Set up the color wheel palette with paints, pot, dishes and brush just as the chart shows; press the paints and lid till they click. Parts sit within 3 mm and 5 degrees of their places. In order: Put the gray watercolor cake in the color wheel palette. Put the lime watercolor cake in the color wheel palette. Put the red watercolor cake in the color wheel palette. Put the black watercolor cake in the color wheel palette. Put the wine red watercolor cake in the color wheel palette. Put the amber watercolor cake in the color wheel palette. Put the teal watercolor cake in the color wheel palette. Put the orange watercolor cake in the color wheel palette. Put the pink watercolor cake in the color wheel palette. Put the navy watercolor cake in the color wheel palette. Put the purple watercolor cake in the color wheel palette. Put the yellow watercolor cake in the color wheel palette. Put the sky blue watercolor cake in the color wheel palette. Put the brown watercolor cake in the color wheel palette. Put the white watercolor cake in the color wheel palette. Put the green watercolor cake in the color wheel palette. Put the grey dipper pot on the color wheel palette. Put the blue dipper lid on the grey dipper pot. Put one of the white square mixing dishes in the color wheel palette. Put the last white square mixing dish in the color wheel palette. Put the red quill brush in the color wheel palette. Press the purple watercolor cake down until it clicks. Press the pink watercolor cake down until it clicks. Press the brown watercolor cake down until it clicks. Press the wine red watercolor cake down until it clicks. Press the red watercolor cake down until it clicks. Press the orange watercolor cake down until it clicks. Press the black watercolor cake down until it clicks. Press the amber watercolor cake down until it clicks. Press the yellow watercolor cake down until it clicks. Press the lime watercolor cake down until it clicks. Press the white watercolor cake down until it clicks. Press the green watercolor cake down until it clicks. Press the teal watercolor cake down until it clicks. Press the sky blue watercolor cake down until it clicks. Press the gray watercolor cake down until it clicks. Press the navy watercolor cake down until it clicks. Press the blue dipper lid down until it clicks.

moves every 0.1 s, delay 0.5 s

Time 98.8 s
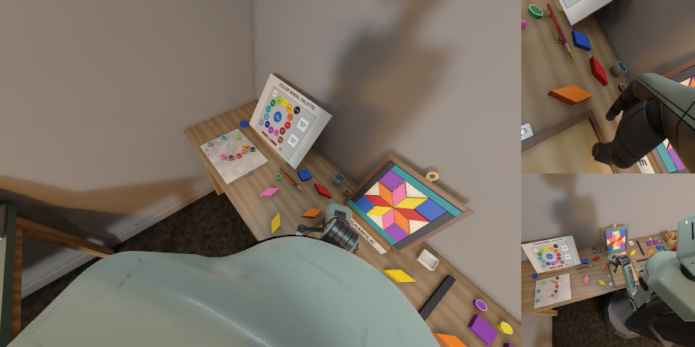C556 R570676307517598492542500591027t519525649i519588650m508552590r487548579e499669235

R529501459498500497500
R530500458497500496500
R532500456497501496500
R535501453497501497500
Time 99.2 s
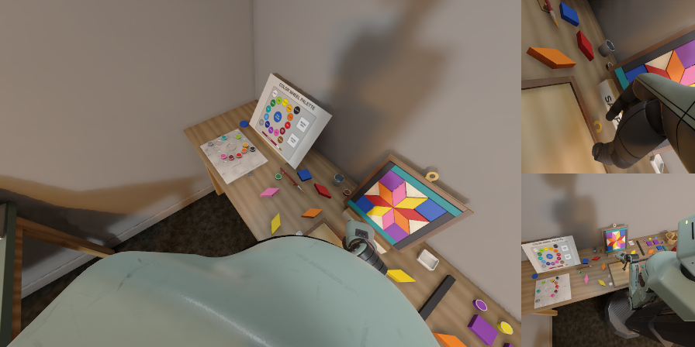C556 R584676290523597490542499591027t519525649i519588650m508552590r487548579e498669239

R539501450497500497500
R543500449497500496500
R546500449498500496500
R548500451498500497500
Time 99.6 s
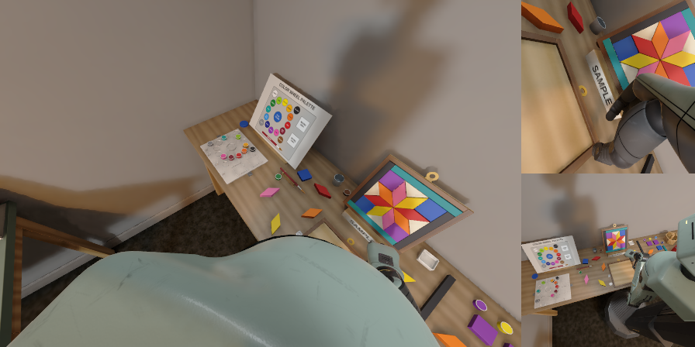C556 R598676270528595488542499591027t519525649i519588650m508552590r487548579e504669243

R551500453497501497500
R554500455497501497500
R555500458498501497500
R556499461498500497500
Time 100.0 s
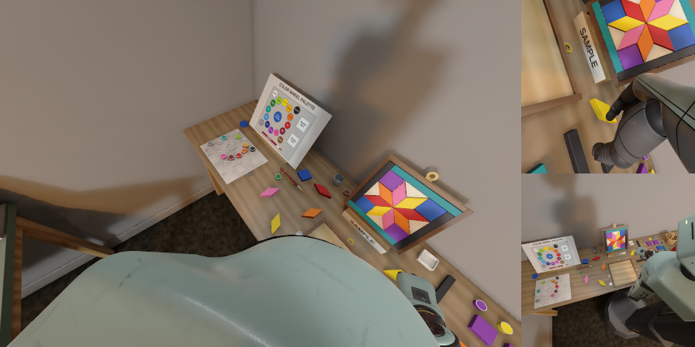C556 R616677247533593486542499591027t519525649i519588650m508552590r487548579e521668240

R557499463498500497500
R557499467498501497500
R555499471499501497500
R550501475
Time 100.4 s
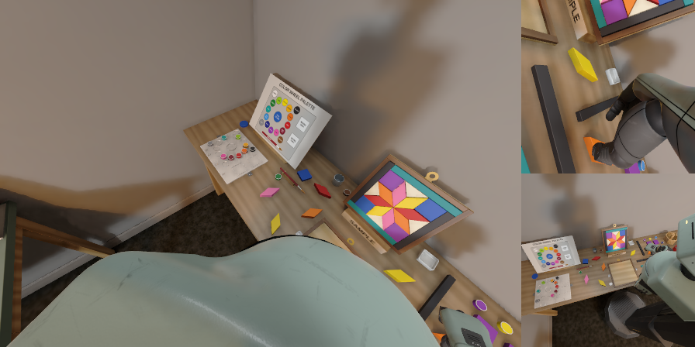C556 R638677226537592483542500591027t519525649i519588650m508552590r487548579e541663231

R545502479499500498500
R542504482498500497500
R537510485
R531516489499501498500
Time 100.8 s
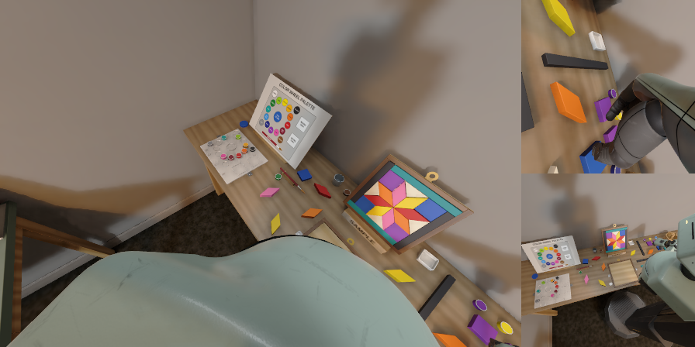C556 R663677210539590482542500591027t519525649i519588650m508552590r487548579e560652221

R519516494
R508513500
R502508502
hold
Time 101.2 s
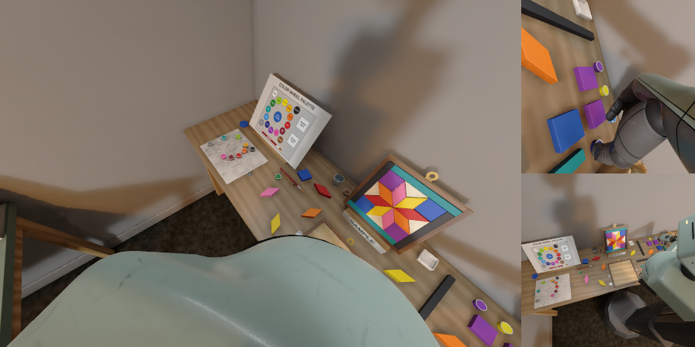C556 R682679200542589481542500591027t519525649i519588650m508552590r487548579e574639214

hold
hold
R504508500t500502500i500498500
R507515500t500505500i500495500
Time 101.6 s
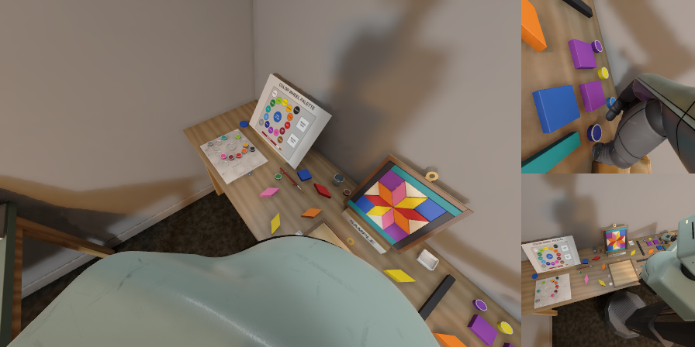C556 R689685197542589480542500591027t519525649i519588650m508552590r487548579e577635213

R506514499
R504508499t500504500i501495500
R502503499t500504500i501495500
Ri500495500
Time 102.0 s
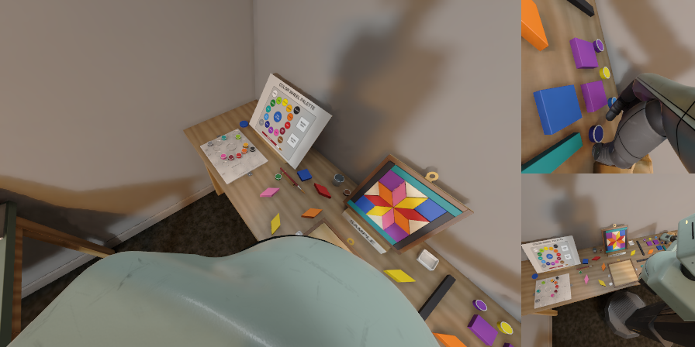C556 R690686197543588480542500591027t519525649i519588650m508552590r487548579e578635213

Rt500504500i500494500
Rt500504500i501494500
Rt500504500i501494500
Rt500500499i500497500
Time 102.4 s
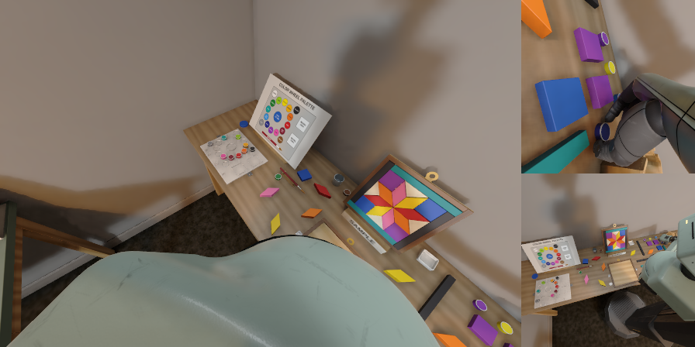C556 R692691197542588480542500591020t519529649i520584650m508552590r487548579e580633212

R499501500t500505499i501492498m500500499r500500499
R499496500t501511497i502487496m500500496r500500497
R499489500t502516496i503483495r500500496
R496480502500499500500t501511497i501490497m500500496
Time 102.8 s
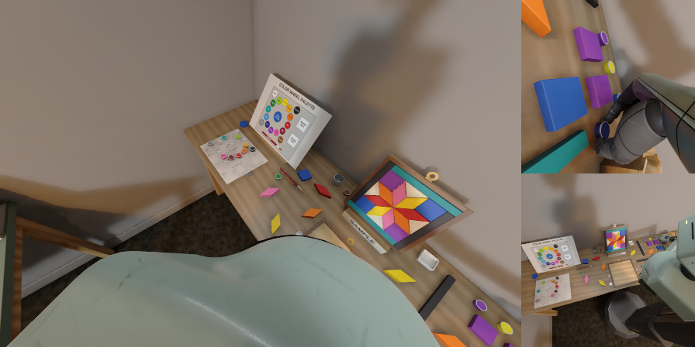C556 R692691197543588480542500591014t520533649i520580651m508552590r487548579e580632212

R491476505t501507499i501495499m500500496r500500496
R483477509500498500500i501494498
R476481513500496500500t501509498i501492498m500500496r500500497
R475487513500496501500t501511497i501490497m500500496r500501497
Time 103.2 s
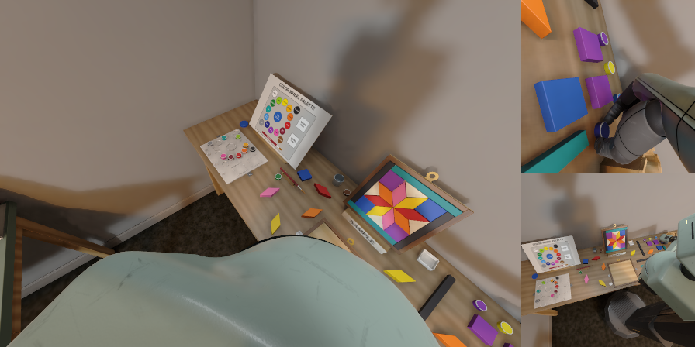C556 R692689197543588480542500591012t519533649i521577650m508552587r487548578e580633213

R479493511500497501500t501513497i501489497r500501497
R488497507t502514497i502487497m500500496r500501497
Rt502515496i502485496r500501497
Rt502512497i502488497m500501497
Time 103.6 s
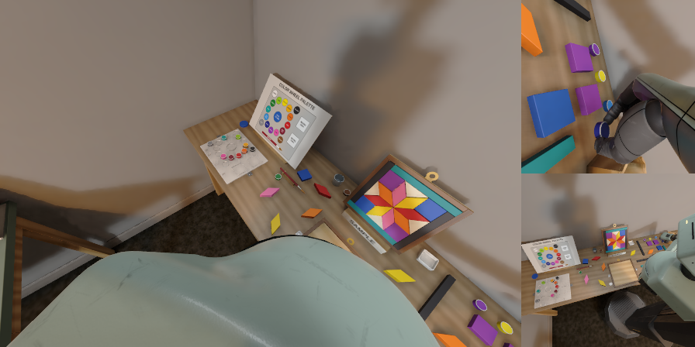C556 R686680200544588481540500592013t519533649i521578650m508552583r487548573e574640215

Rt501507498i501492498r500502498
R498500502500499500500t501506499i500494499m500501499
R487499507500498500500r500501500
R475499514500496500500
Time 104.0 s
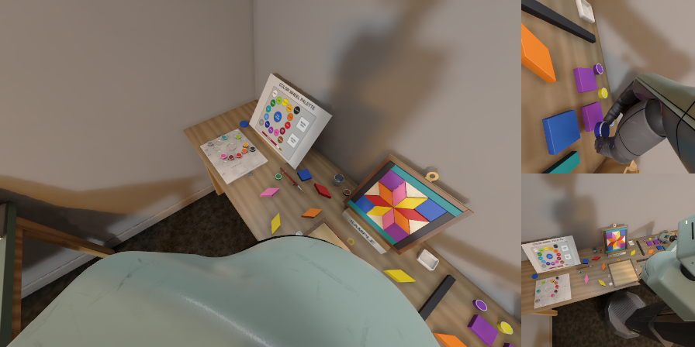C556 R679677204544588482537500593012t520534649i521578650m508552578r487549570e570644217

R463500522500494500500t501507498i501492498
R454500529500493500500t501509498i501491498
R447501534500492501500t501510497i501489497
R444501537501491501500t502512497i502488497
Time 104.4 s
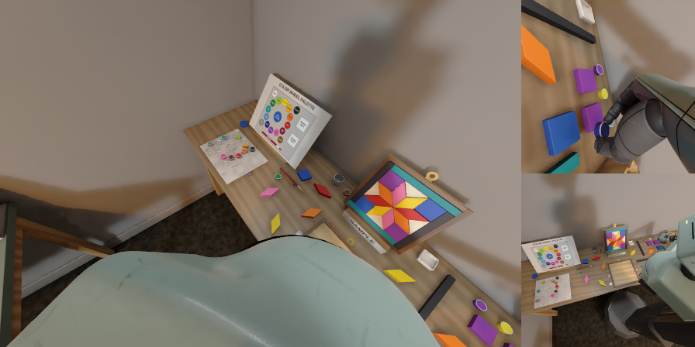C556 R678677204544588483536500593013t520534649i520578650m508553576r487551567e569645217

R443501540501491501500t502513496i502486496
R444501542500491501500t501515496i502485496
R446501544500490501500t501514496
R447501545501490501500
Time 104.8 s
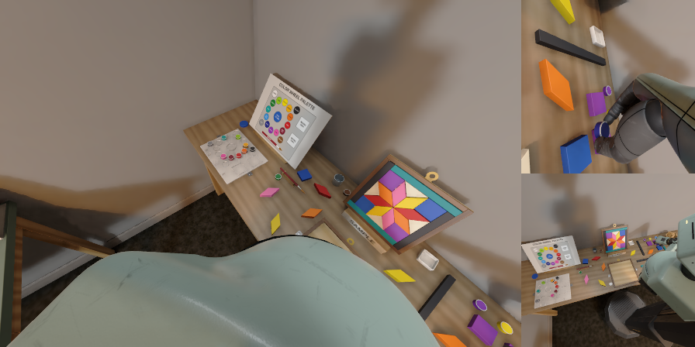C556 R661676215546588487527500596013t520534649i520578650m508554576r487551568e555656224

R449500547501491501500
R451500549501491501500
R452501551501491501500
R454501552501491501500
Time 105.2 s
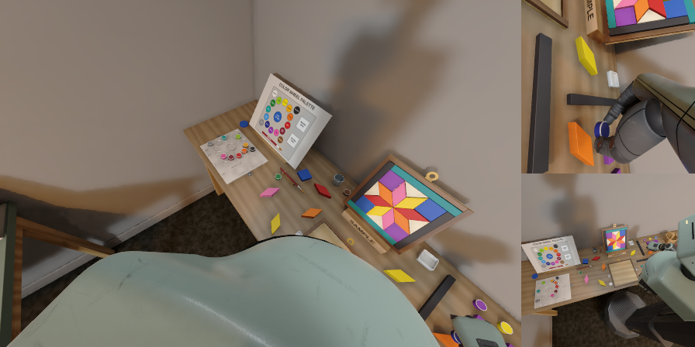C556 R639676231547588492516500599012t520535648i520578650m508554576r487551568e541663231

R456500554501491501500
R458500554501491501500
R462500552501492501500
R466500548501494500500
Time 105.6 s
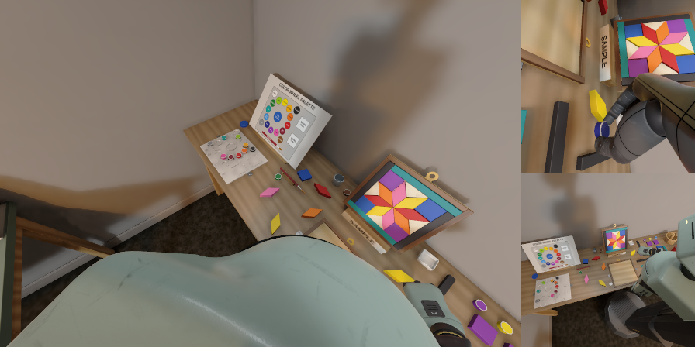C556 R617676252548588498503501600012t520535648i520578650m508553576r487551568e523668240

R469500545501494500500
R471501542501495501500
R473500541502496501500
R473500539502496500500
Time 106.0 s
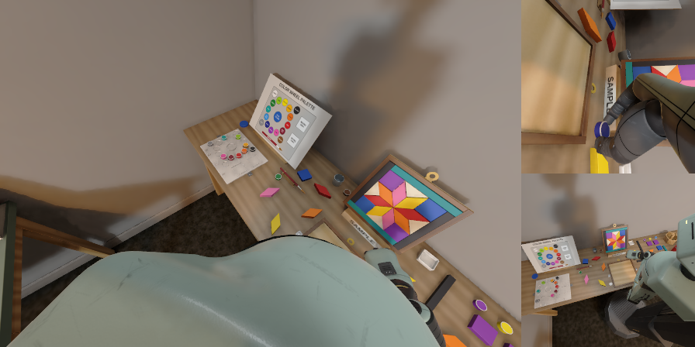C556 R596676278547588504489501599012t520535648i520578650m508553576r487551568e503669243

R472500538501496500500
R471500538501497500500
R471500536502498500500
R470500535502498500500
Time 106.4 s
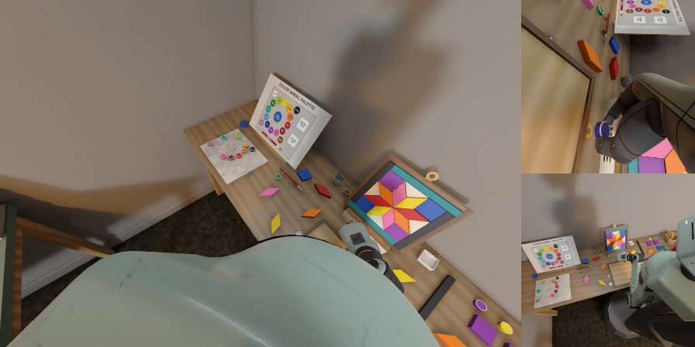C556 R582677298546589507482502598012t520535648i520578650m508553576r487551568e498669239

R470500534
R469500533501498501500
R467500532501498501500
R467500532
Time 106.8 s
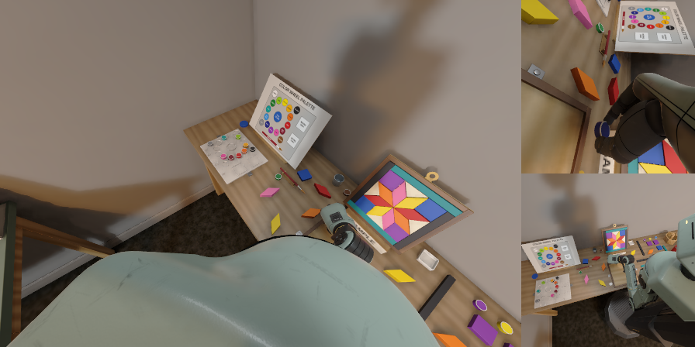C556 R570676315546588509478501597012t520535648i520578650m508553576r487551568e498668235

R466500532
R464500532
R462500532
R459500533
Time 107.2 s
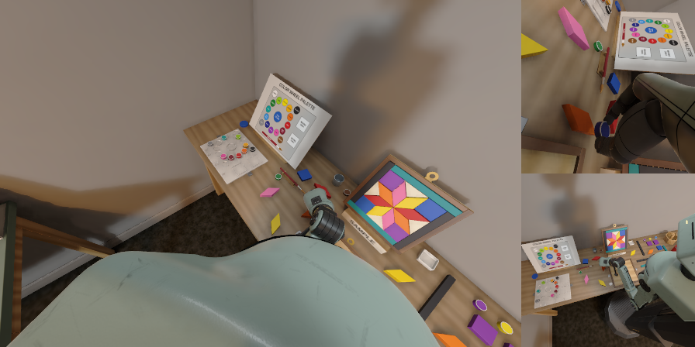C556 R559677327546588510476501597012t520535648i520578650m508553576r487551568e501669234

R456500535501498501500
R453500537
R450500540
R446499542
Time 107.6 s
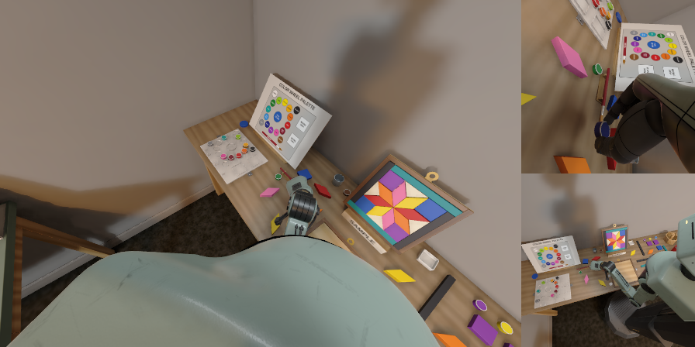C556 R542677343546588511476501597012t520535648i520578650m508553576r487551568e507669240

R445499542
R444500542
R445500543
R445500543
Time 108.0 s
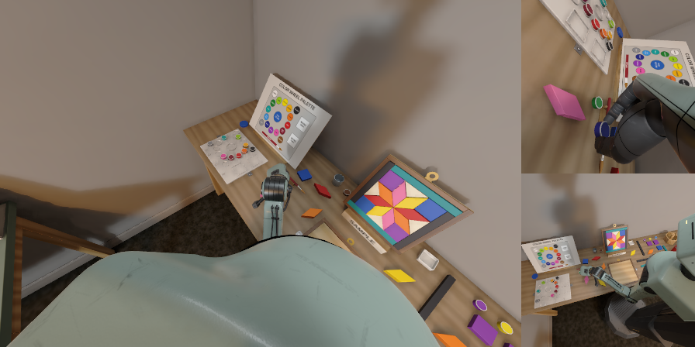C556 R525677357546588512474500597012t520535648i520578650m508553576r487551568e508669249

R445499543
R446499543
R448499542
R452500539
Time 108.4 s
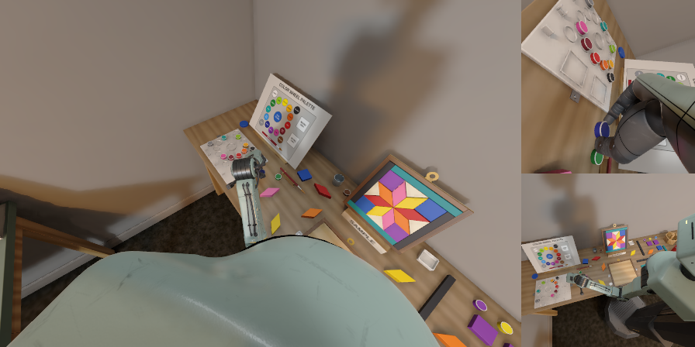C556 R498677378546588512474500597012t520535648i520578650m508553576r487551568e500665273

R456500536
R460500534
R463502532
R468506528
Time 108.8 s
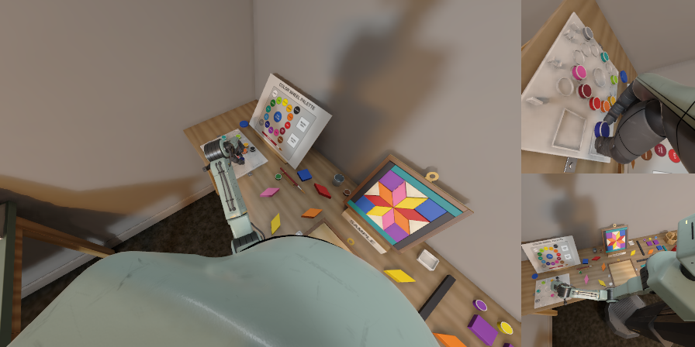C556 R474677397546588511475501597012t520535648i520578650m508553576r487551568e488655291

R473509524
R479514520
R486519514
R493519508
